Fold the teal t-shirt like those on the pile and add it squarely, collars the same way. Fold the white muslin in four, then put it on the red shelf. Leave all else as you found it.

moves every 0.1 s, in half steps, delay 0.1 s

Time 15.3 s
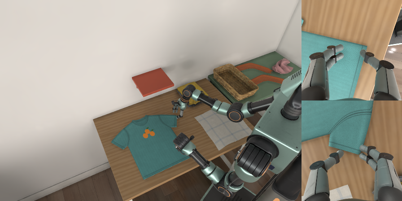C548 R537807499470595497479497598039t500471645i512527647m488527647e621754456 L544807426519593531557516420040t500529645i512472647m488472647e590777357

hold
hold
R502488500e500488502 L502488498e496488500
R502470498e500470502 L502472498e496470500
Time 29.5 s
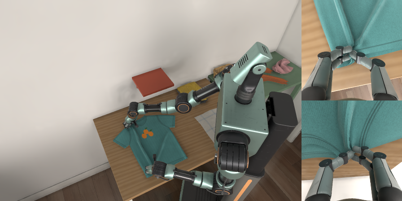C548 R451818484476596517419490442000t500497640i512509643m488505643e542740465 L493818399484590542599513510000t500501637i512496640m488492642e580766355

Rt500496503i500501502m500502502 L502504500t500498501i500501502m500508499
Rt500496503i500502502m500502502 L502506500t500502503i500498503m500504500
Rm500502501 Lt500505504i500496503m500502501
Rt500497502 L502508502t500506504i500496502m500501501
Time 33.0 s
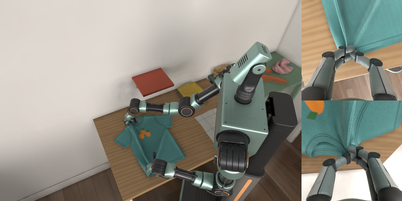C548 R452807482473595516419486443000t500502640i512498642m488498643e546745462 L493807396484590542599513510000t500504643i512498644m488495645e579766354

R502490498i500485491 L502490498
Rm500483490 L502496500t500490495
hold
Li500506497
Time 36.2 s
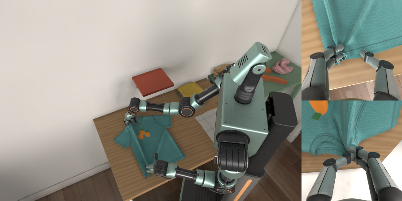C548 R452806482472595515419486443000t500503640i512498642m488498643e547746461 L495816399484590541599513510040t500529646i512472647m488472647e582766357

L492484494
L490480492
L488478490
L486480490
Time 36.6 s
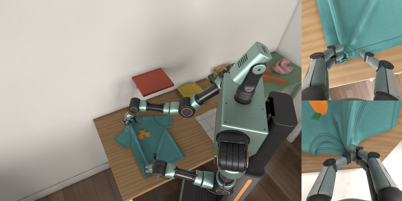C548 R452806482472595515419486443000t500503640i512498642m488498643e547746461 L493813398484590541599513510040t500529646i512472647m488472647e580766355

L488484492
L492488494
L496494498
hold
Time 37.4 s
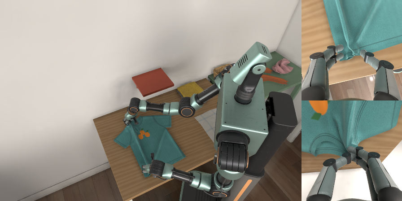C548 R452806482472595515419486443000t500503640i512498642m488498643e547746461 L490810396484590541599513509040t500529646i512472647m488472647e576767353

L492494500496516502500
L490494500496518502500
L490496500496520502500
L488496500494524502500
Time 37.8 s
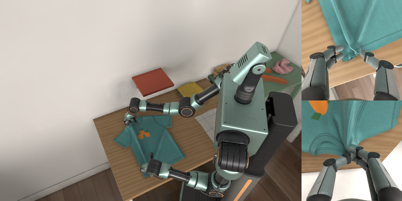C548 R452806482472595515419486443000t500503640i512498642m488498643e547746461 L488809396489591540599514496040t500529646i512472647m488472647e572767353

L490498500494526502500
L488498500494528502500
L488498500494530502500
L488498502494530502500
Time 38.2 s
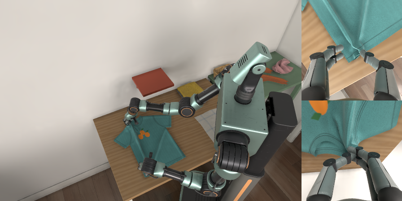C548 R452806482472595515419486443000t500503640i512498642m488498643e547746461 L485809396495592538596515476040t500529646i512472647m488472647e565767354

Rt500520486 L488500502492530502500
L490502502492530502500
Rm500482490 L492502504492532502500
L492504502492532502500
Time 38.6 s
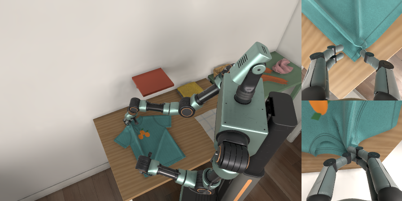C548 R452806482472595515419486443000t500503640i512498642m488498643e547746461 L483810396502594533588514454040t500529646i512472647m488472647e559766356

Rt500520485 L492506502494532502500
Ri500485491m500482489 L492506502494530502500
L494506504494530502500
L496508504494528504500
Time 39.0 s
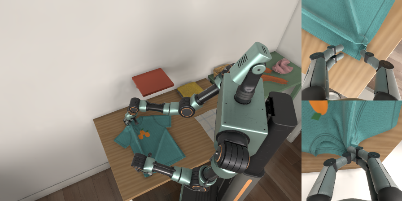C548 R452806482472595515419486443000t500503640i512498642m488498643e547746461 L481811397508596527574512434040t500529646i512472647m488472647e553764359

L496508504494526504500
L496508504494524502500
L498508502494522502500
L500508502494520502500
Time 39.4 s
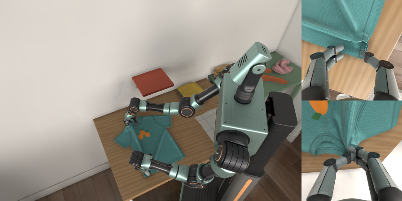C548 R452806482472595515419486443000t500503640i512497642m488498643e547746461 L480814398512597521560510421040t500529646i512472647m488472647e550763363

L500506502496518502500
L500504502498514502500
L500502500498508500500
hold
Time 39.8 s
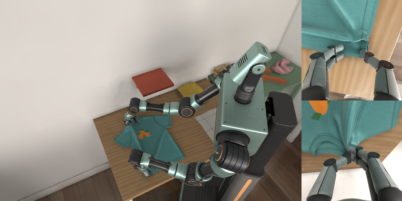C548 R452806482472595515419486443000t500503640i512497642m488498643e547746461 L479815398513598517550508414040t500529646i512472647m488472647e549762365

L502498500
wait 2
L502502500
L502504502
L502506502
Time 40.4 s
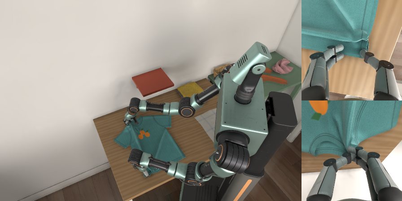C548 R452806482472595515419486443000t500503640i512497642m488498643e547746461 L479816398513598516550508414040t500529646i512472647m488472647e548762365

L502506500
L504506500
L504506500
L504508502
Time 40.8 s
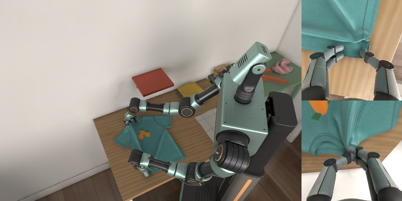C548 R452806482472595515419486443000t500504640i512497642m488498643e547746461 L479817398513598516550508414040t500529645i512472647m488472647e548762365

hold
hold
hold
L504504500
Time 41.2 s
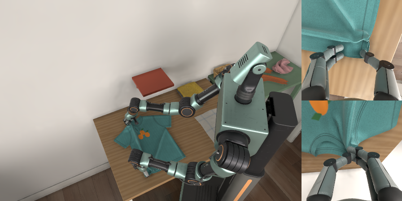C548 R452806482472595515419485443000t500504640i512497642m488498643e547746461 L479817398513598516550507414040t500529645i512472647m488472647e548762366

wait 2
Lt500496501i500505500m500506500
L504506500
Lt500495500i500505500
Lt500495500i500505500m500506500
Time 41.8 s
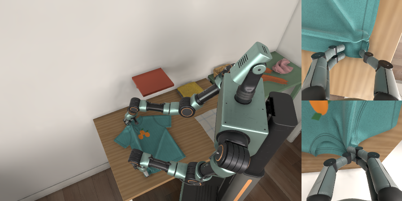C548 R452806482472595515419485443000t500504640i512497642m488498643e547746461 L480817398513598516550507414034t500527646i512476647m488476647e548762366

L502506502t500495500i500505500m500506500
Lt500495500i500505500m500506500
Li500506500m500506500
L502504500t500496501i500506500m500506500
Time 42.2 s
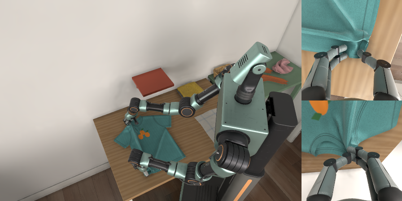C548 R452806482472595515419485443000t500504640i512497642m488498643e547746461 L480817398513598516550507414023t500521645i512481647m488482647e548762366

Lt500496501i500506500m500506500
Lt500496500i500506499m500506499
L504506500t500495500i500506500m500507499
Lt500495500i500505500m500506499
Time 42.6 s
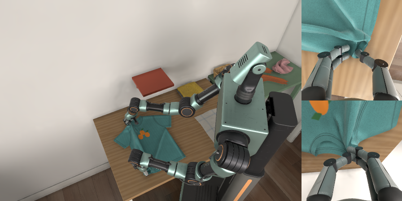C548 R452806482472595515419485443000t500504640i512497642m488498643e547746461 L479817398513598516550508414012t500517645i512488647m488487647e548762366

Li500505500m500506500
Lt500496500i500505500m500505500
L504506498t500496500i500505500m500505500
Lt500495500i500505500m500506500
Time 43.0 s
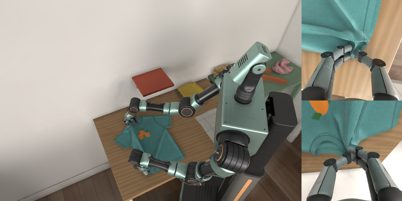C548 R452806482472595515419485443000t500504640i512497642m488498643e547746461 L479817399513598517550508414003t500512645i512493647m488491647e548762366

Lt500495500i500506500
Lt500495500m500506499
Lt500499499m500507499
Lt500495498i500505498m500506498
Lt500491496i500508496m500509497
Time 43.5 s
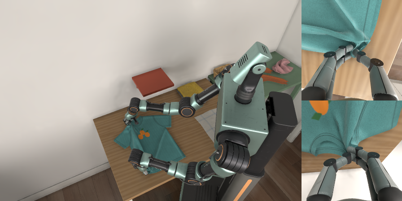C548 R452806482472595515419485443000t500504640i512497641m488498643e547746461 L479817399512598517550509414000t500511647i512496648m488493648e548762366

Lt500487495i500510495m500511495
Lt500484493i500513494m500513494
Ri500486492
Li500513494
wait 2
R500496498500500502500 L506502496500500500500
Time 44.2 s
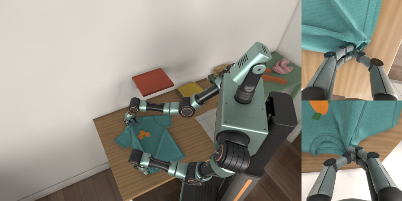C548 R452806482472595515419485443000t500504640i512497642m488498643e547746461 L479817399512598517550509414000t500509646i512496648m488494647e548762366

R500492498 L506494494502500500500
R500490496500498502500 L504486494504500502500
R500488496500498504500 L502478496506500502500t500487494i500511494m500510495
R500488496498500504500 L502470494508500502500t500491496i500508496m500507497
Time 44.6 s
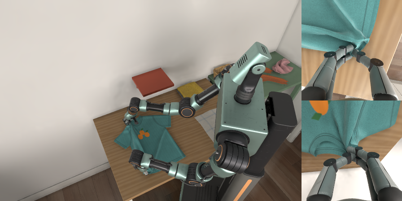C548 R451805481471595515420484442000t500504640i512496642m488498643e547746461 L480815398511598519550511414000t500509646i512496648m488495647e549763365

R498486496 L502466492508500502500t500492497i500507497
R496486496498500504500 L502464490508500504500
R496486496 L500462490508500504500m500507498
R498486496498500504500 L500460486508500504500
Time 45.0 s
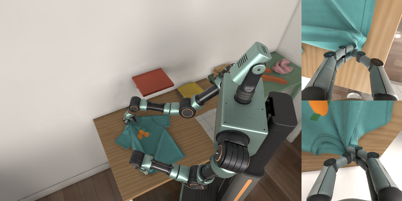C548 R450803480468594513420481442000t500504640i512496642m488498643e548746460 L480808397509597525549517415000t500509646i512496648m488494647e550763362

R498484496 L502458484508500502500
R498486496500500504500 L500456482508500502500
R498486496500500504500 L501458480508500502500
R498488498498500504500 L501460480506500504500
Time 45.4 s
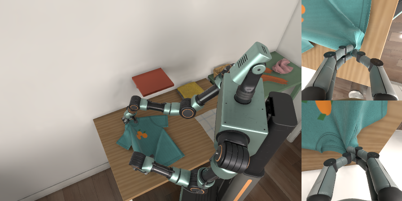C548 R449800479466593513421479443000t500504640i512496642m488498643e548747460 L479799394507595530549523416000t500509646i512496648m488494648e550764357

R498488498 L500462482506500502500m500507497
R500490500500500502500 L500468484506500502500
R500492498500500502500 L500476486
L502486492502500500500
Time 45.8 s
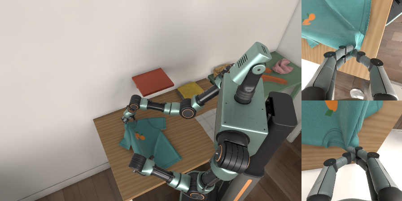C548 R449798479465593512421477443000t500504640i512496642m488498643e548747460 L479792390505594534548528417000t500509646i512496648m488494648e549764350

hold
hold
hold
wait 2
R498488498 L500488498502500502500
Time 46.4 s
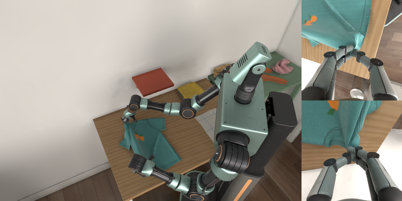C548 R448798479464593512421477443000t500504640i512496642m488498643e548747459 L479791389505594535548528417000t500509646i512496648m488494648e548764348

R494478494498498502500 L496476496504500504500
R488466490496498504500 L490464494508500504500
R484458486496496502500 L486456494510500504500
R480450484496496502500 L484448492510500506500i500509496
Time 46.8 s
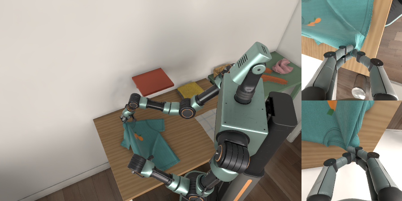C548 R446793477463592510422475442000t500504640i512496642m488498643e547746459 L477786389502592539548533418000t500509646i512496648m488494648e547764346

R480446482494496504500 L484442490510500506500i500508497
R478442481494496504500 L484440492512500506500
R480444484496496504500 L484440492512500506500
R478444483496496504500 L484440492512500506500i500508496
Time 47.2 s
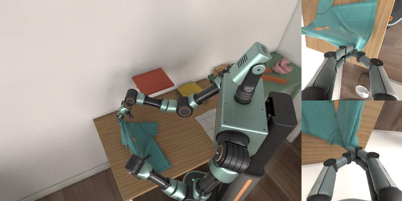C548 R441781473461592505425471441000t500504640i512496642m488498643e543742459 L473774387498589546546541421000t500509646i512496648m488494648e541761339

R478444483496496504500 L484442492510500504500
R476444485496498504500 L484442492510502504500
R476444485496498504500 L484440492510502504500
R476444485498498504500 L486442492508500504500
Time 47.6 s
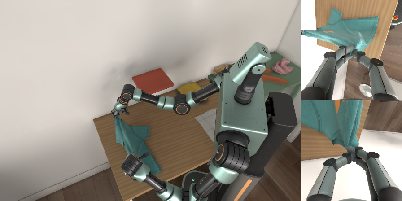C548 R436770470458591502427467440000t500504640i512496642m488498643e538736459 L469761385495585552544549424000t500509646i512496648m488494648e534757331

R478444485498498504500 L488444494508500504500
R476442487498498504500 L488444494508500504500
R476444489498498504500m500482489 L486442492508500502500
R476444489498498506500 L486444492506498502500
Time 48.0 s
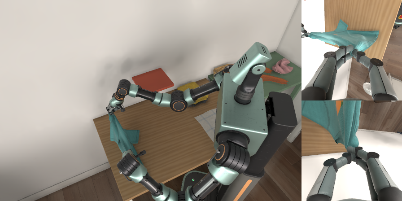C548 R430758466456590500428465440000t500504640i512496642m488498643e533729459 L466750384493582557543554427000t500509646i512496648m488494648e528751325

R476444487500498506500 L488442492506498502500
R476444487500498504500 L490442492506498502500
R476442487500498504500 L488444492506498502500
R476444487500498506500 L488446492506498502500
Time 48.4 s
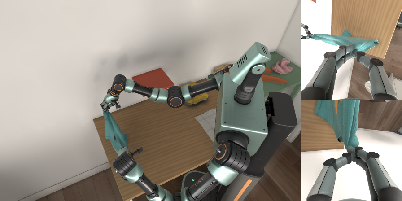C548 R424747464453588499430462439000t500504640i512496642m488498643e528720459 L462738382491579560543558431000t500509646i512496648m488494648e522745321

R476444487 L490446494506498502500
R478448489500500504500 L492450494504498502500
R482452492500500504500 L494456494504498502500
R486464494502500504500 L496464496
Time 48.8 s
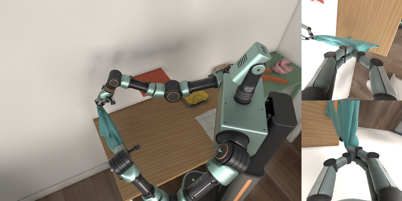C548 R418736461451587499432460438000t500504640i512496642m488498643e524709459 L460727380489577563543561433000t500509646i512496648m488494648e517740319

R492474496 L498474498502498500500
R500486500500500502500 L500484500
R502492502
hold
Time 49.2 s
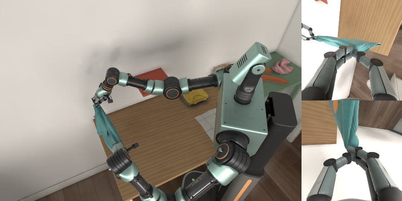C548 R416731460449586499433460438000t500504640i512496642m488498643e523703459 L459723379488576564544562435000t500509646i512496648m488494648e514736318

hold
R506498502
hold
hold
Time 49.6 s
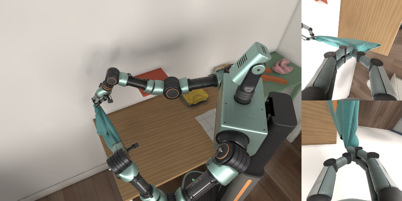C548 R416731460449586499433460438000t500504640i512496642m488498643e523703459 L459723379488576564544562435000t500509646i512496648m488494648e514736318

L506498502
hold
hold
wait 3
R512500504500498498500 L510500504
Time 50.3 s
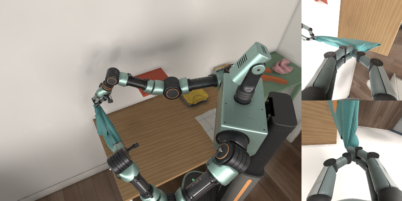C548 R416731460449586499433460438000t500504640i512496642m488498643e523703459 L459723379488576564544562435000t500509646i512496648m488494648e514737318

R522504507502496496500 L520504507500500498500
R532510511502494496500 L530510511
R538512511502494494500 L536514513502502498500
R544518515502494492500 L542518513504502498500
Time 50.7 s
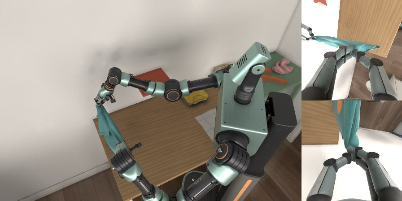C548 R420733461451587499434462436000t500504640i512496642m488498643e524708459 L463725381489576564544561435000t500509646i512496648m488494648e516738317

R546520515504494490500 L544522515504502496500
R548526517504496490500 L546526515
R544526517504498490500 L546526517502502496500
R544528517504498490500 L544528517502500496500
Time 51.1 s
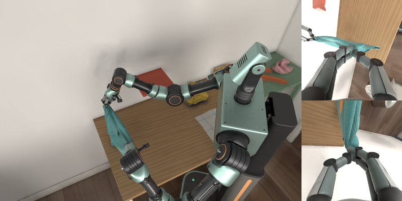C548 R430739464458591499434468432000t500504640i512496642m488498643e527717459 L472730384492575566545562435000t500509646i512496648m488494648e522742314

R544526517502498490500 L544528517504500496500
R544528517502500490500 L542528517504502496500
R542528517502500490500 L542528517502502496500
R540530517502502490500 L542530517502502496500
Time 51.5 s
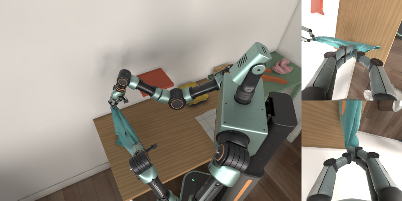C548 R438745468464593501432475431000t500504640i512496642m488498643e530724459 L481737388494573568546562437000t500509646i512496648m488494648e530747312

R538530519502504488500 L540532517502502496500
R538532517502504488500 L540532517504502496500
R538534517502504488500 L538532515
R538536517500506486500 L538534515502500496500
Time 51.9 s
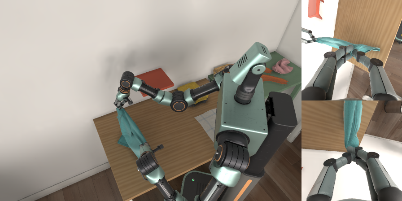C548 R446752471472596503429481432000t500504640i512496642m488498643e534730459 L489744391497572569548562438000t500509646i512496648m488494648e538752313

R536534515500506486500 L540534515504502496500
R536534513498506486500 L540536515504502496500
R536536513498506488500t500520485 L538536515502502496500
R538536513498506490500 L538536515502502496500
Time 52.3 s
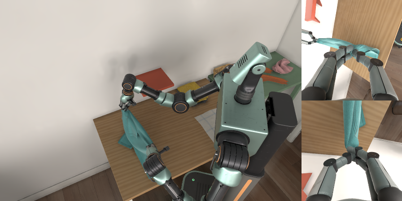C548 R454760474482598504424489436000t500504640i512496642m488498643e536734460 L496752394499570571549562439000t500509646i512496648m488494648e548757315

R538536513498506490500 L538536515504502496500
R538534511498504490500 L538536513
R538536509498502492500 L538536511502500496500
R538538509498502496500 L538536513504500496500
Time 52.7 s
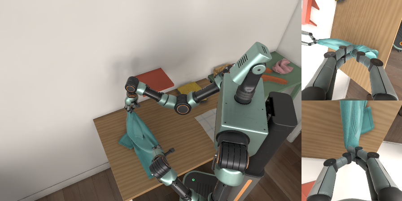C548 R461768477489599503421493438000t500504640i512496642m488498643e540739461 L504760397502569573550562440000t500509646i512496648m488494648e559761320

R538536511 L538534513504502496500
R538534513500498504500 L538534513504502496500
R538534513502496510500 L538536513
R538536513504496516500 L538536515504500498500
